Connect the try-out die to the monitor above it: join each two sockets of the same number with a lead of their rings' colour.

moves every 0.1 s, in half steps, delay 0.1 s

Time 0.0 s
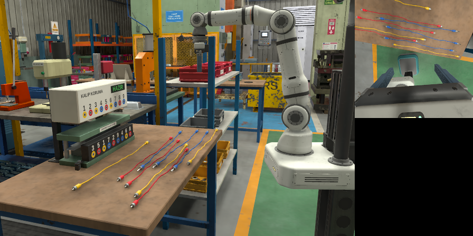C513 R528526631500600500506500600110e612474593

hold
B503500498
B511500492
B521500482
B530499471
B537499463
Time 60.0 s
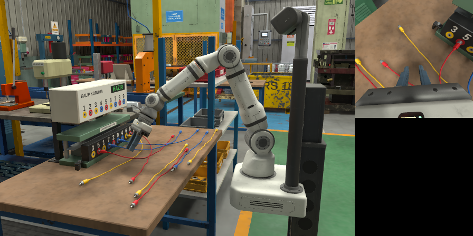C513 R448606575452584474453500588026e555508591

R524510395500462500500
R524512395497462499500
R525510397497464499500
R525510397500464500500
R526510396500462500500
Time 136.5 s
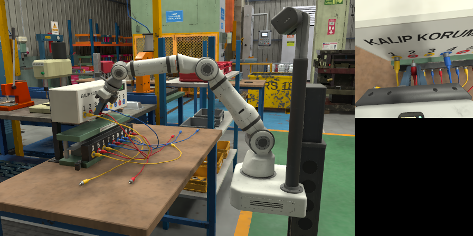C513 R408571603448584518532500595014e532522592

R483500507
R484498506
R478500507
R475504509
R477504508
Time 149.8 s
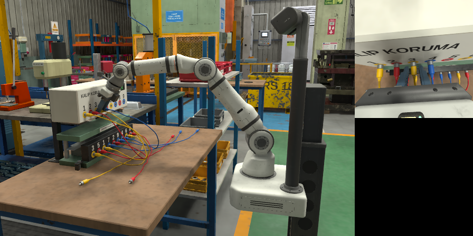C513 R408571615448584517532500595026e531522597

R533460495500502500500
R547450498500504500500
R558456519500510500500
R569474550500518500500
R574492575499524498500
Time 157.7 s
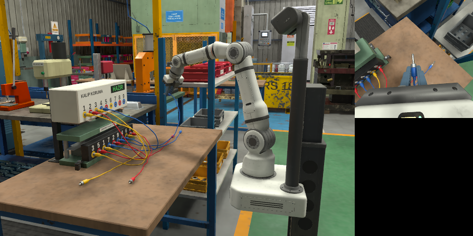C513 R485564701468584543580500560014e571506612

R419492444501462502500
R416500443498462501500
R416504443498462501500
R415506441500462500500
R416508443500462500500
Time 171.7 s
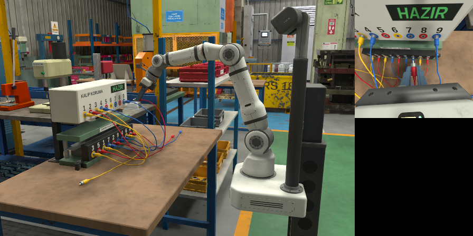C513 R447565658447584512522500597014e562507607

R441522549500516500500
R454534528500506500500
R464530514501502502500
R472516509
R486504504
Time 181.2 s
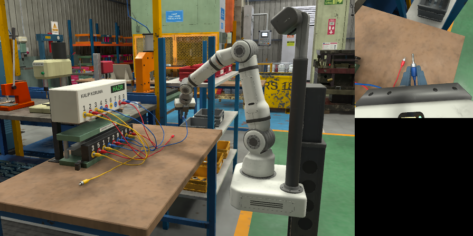C513 R509595688490584554599500517014e578503604

R513446407499472498500
R508444408498470501500
R501444408498470501500
R483446413500468500500
R463448424499464498500
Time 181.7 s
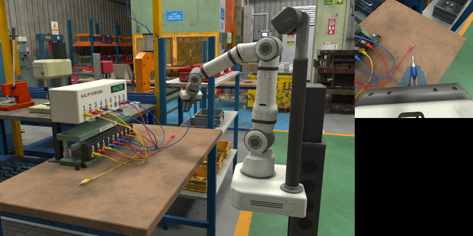C513 R512581663477584550591500542014e600501587

R437454441497462499500
R414462459498462501500
R399472479500466500500
R393480495500468500500
R390486504498470501500
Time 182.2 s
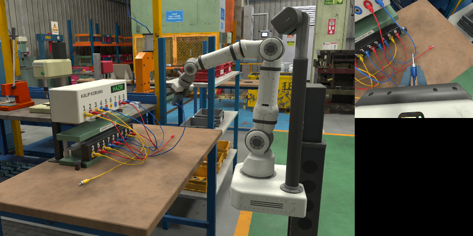C513 R497570649464584541574500567014e599501589

R390488509498472501500
R390488509501472502500
R390488509501472502500
R391490510501474502500
R391490510499474503500
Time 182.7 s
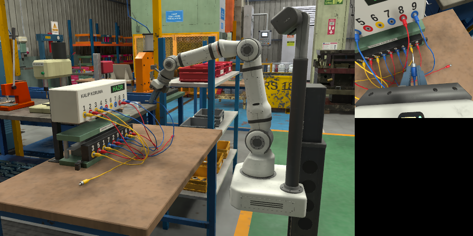C513 R465566651454584528551500586014e577503599

R396494510499474503500
R404502511500478500500
R426522511500486500500
R447536511
R465528512499498503500
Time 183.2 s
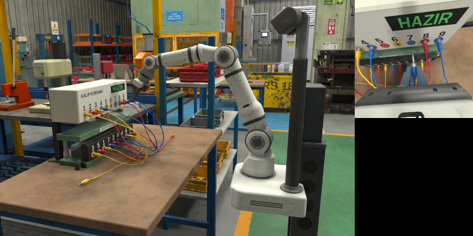C513 R439567654450584518533500594014e554510608

R472514509
R484506506
hold
hold
hold
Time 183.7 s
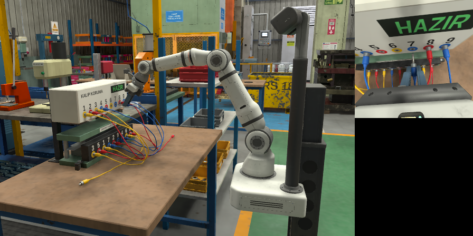C513 R433571655448584517532500595014e548513610

hold
R491498504
R481498508
R479500509
R481500508
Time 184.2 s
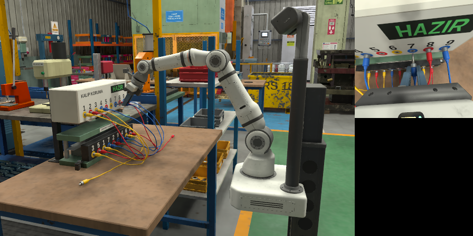C513 R431571656448584517532500595014e546514611

R483498507
R480500506
R481500508
R481498508
R475500509
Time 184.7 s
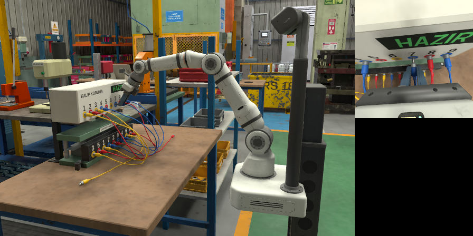C513 R426571658449584517532501595014e542517613

R477500508
R471500510
R467500512
R469500511
R481500508
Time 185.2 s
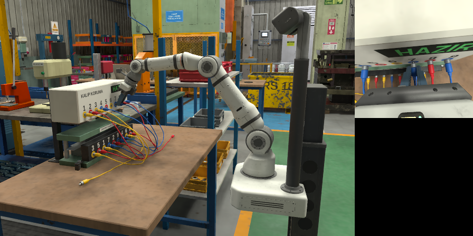C513 R423571659450585516532501595014e537521614

R491500504
R498500501
R503500501
R506498498
hold
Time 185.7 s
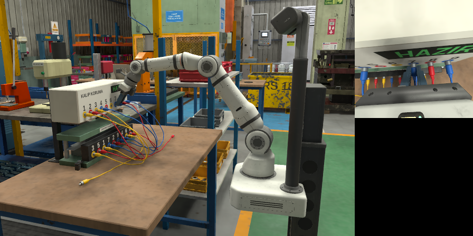C513 R422571659449584517532501595014e538520614

hold
R506498498502500499512
hold
R506498498500500500500
hold
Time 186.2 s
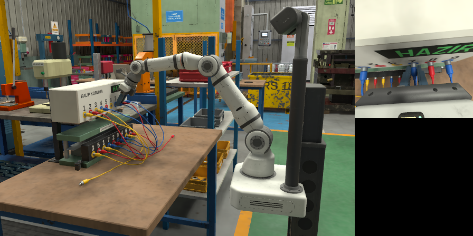C513 R423571659449584518532500595021e539519613

R503498501
R512484497
R524466493
R542452494500504500500
R557452503500510500500
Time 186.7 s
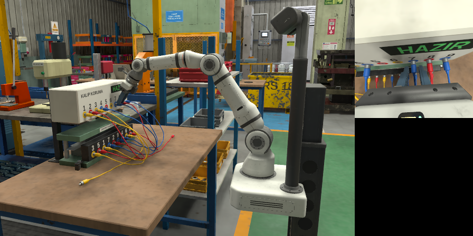C513 R425569658448584518532500595026e542517613

R571466527500522500500
R578484549499532498500
R580496562499536498500
R581500564500538500500
R583500563502538499500
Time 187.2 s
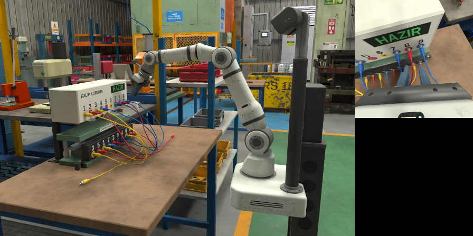C513 R444560667453584528552500586026e555510610

R583500563502538499500
R580502562500538500500
R579504560500538500500
R574514554499538498500
R566526548499540498500
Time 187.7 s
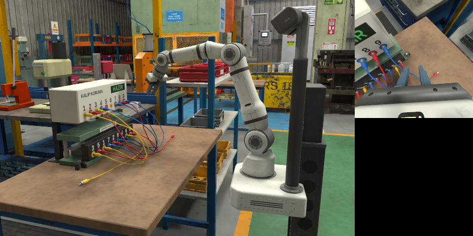C513 R466561683465584543578501562026e565507609

R557540541502540499500
R551552536502538499500
R542564527500538500500
R534576523500538500500
R526586517499538498500
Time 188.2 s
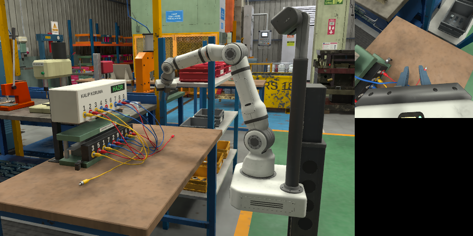C513 R481573694483584552595501531026e566507611

R523592513499538498500
R522596512500538500500
R521596510500538500500
R518592509500538500500
R518584509502534499500
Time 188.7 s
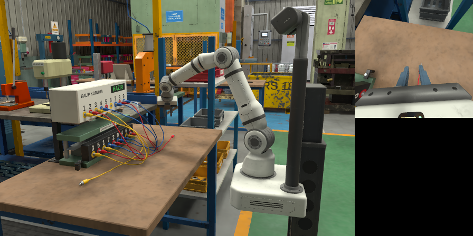C513 R487597698502584554600500496026e556511617

R514564507502526499500
R509540503500516500500
R506520501498508501500
hold
hold
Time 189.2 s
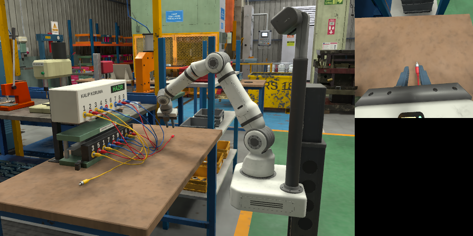C513 R491612699513584553597500475026e549517622

hold
R500500500
R500502500
R504514502500502500500
R509526503
R512542504500504500500
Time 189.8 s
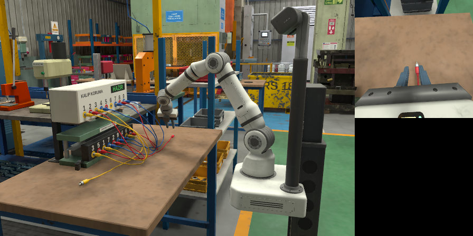C513 R491614700514584552597500475026e548517623

R515548504
R509546503500502500500
R506536501
R502528499
R500522500
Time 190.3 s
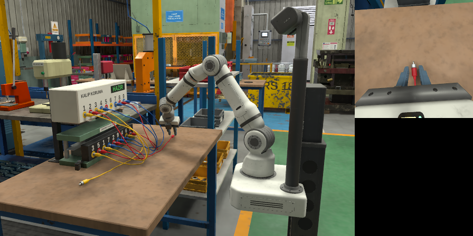C513 R494625700515584552596500473026e545520626

hold
R500504500
R500502500500500500474
hold
hold
hold
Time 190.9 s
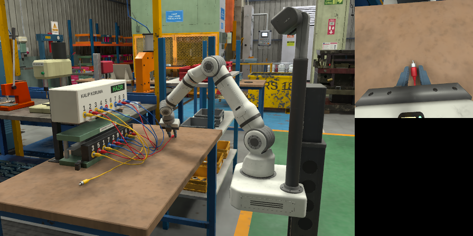C513 R494627700515584552596500473021e544521627

hold
hold
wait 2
R496484498
R496462493
R498438479500496500500
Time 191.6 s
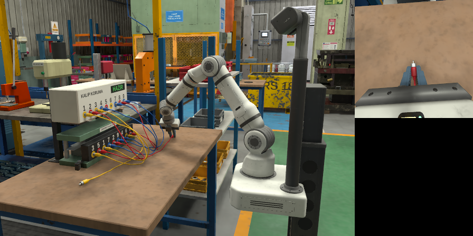C513 R493626700515584552596500473014e544521626

R502426463500490500500
R508430440500484500500
R516438420500476500500
R519442410500472500500
R521444409500472500500
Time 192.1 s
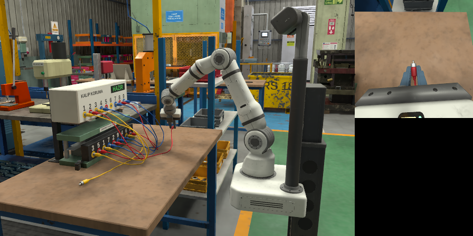C513 R494611690510584554598500482014e556511614

R519446410499472498500
R519444410499472498500
R520442407497472499500
R520444407498472501500
R520444407500472500500
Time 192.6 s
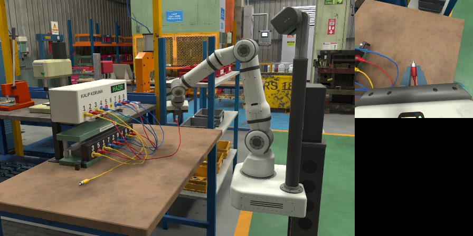C513 R499596666495584555600500508014e579502598

R518444408499470498500
R511442408499468498500
R498442410497466499500
R477446419498464501500
R454452435500462500500
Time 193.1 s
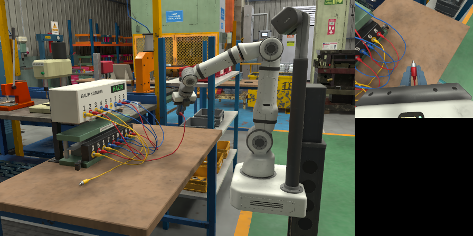C513 R503579638479584550592500539014e602501590

R428460454500462500500
R409468472499464498500
R395476491498466501500
R389484502498468501500
R389488510501470502500
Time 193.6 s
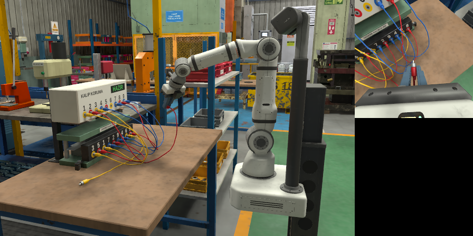C513 R484569628464584540574500567014e595501591

R387490511501470502500
R390488511499470503500
R388488512498472501500
R388490512501472502500
R390492511501472502500
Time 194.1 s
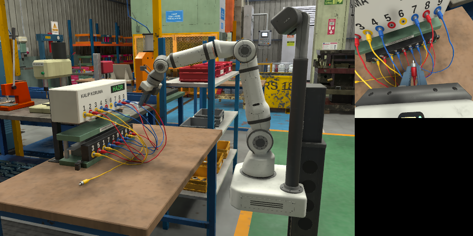C513 R454566630454584529553500585014e571503596

R395494512501472502500
R402500512498476501500
R421520512498484501500
R444536513
R462530511501498502500
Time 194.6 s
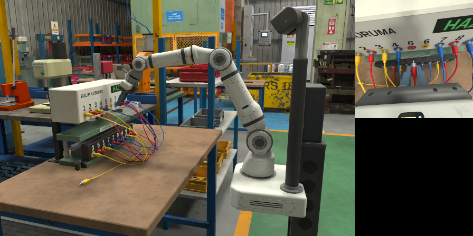C513 R427567633449584517533500594014e547512602

R472516509
R484506506
hold
R500498500
hold
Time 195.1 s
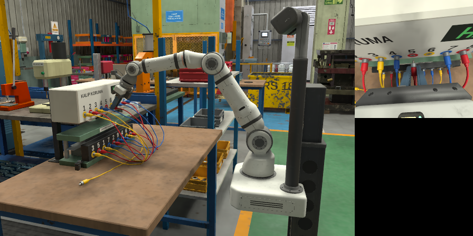C513 R421571636449584517532500595014e541516604

hold
hold
R492500503
R483500507
R481500508
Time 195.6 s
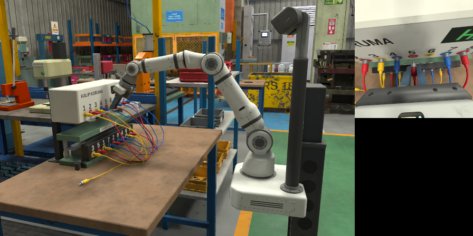C513 R419571636449584517532500595014e540517604

R483498507
R484498506
R482500505
R477500508
R475500509
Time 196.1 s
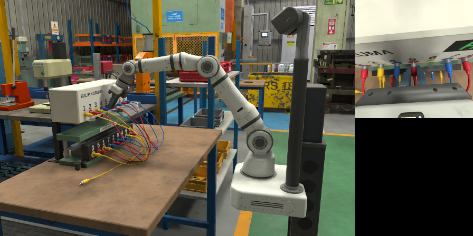C513 R416571637450585517532500595014e536520605

hold
hold
R491500504
R497500502
R501500502
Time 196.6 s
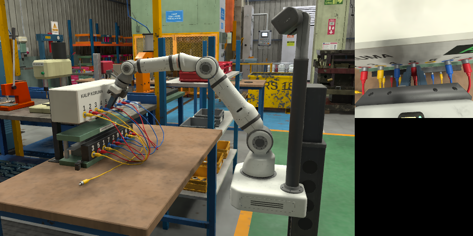C513 R415571637450585517532500595014e534521606

R504500499
hold
hold
R504500499500502500512
hold
hold
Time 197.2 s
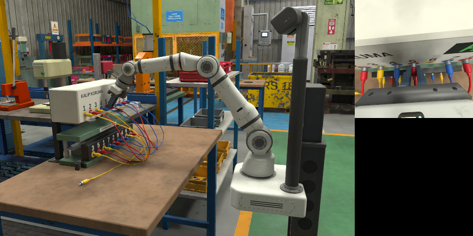C513 R415571637448584517532500595014e536520605

hold
R502496499
R512482497
R524466489500498500500
R532454476500496500500
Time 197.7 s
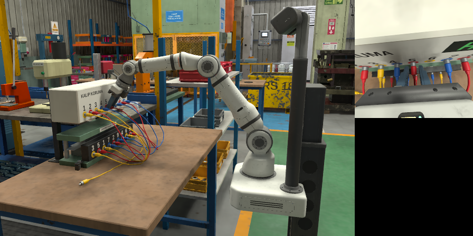C513 R416570637448584518533500594026e537519605

R530450458500492500500
R511466427500482500500
R491486400500474500500
R478498387499470498500
R475500387499470498500
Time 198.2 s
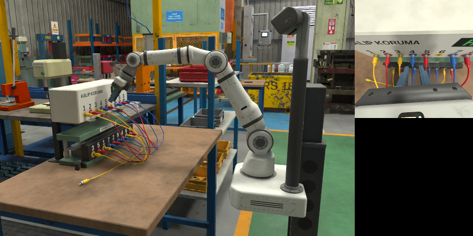C513 R421560622446584511521500598026e544514600

R476500389500470500500
R478500387500468500500
R479500386500468500500
R478502387500468500500
R478502387498468501500
